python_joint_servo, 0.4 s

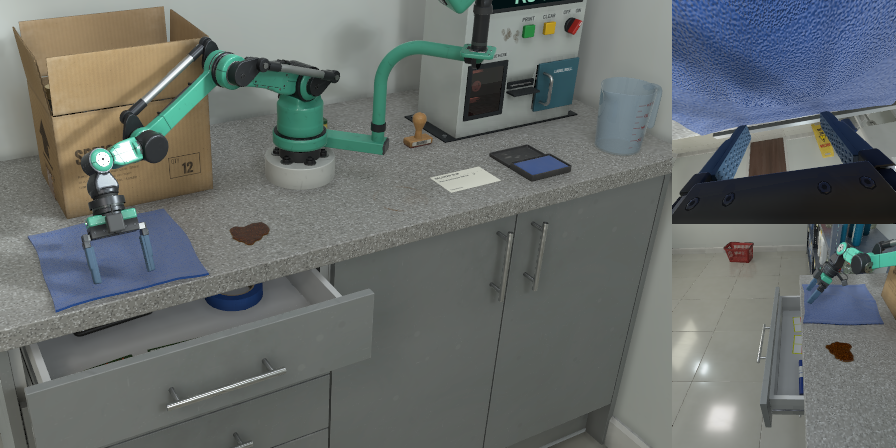R joints 26 71 117 32 79 -74, 490 -136 31, 40 39 -83, -70 72 0, 76. Camera 1498 499 761, -84 -23 -49, -28 96 2
arm.servo_j([0.456, 1.231, 2.042, 0.564, 1.385, -1.284])
arm.gripper.move(0.076)

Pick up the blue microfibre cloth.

arm.servo_j([0.457, 1.229, 2.074, 0.563, 1.386, -1.287])
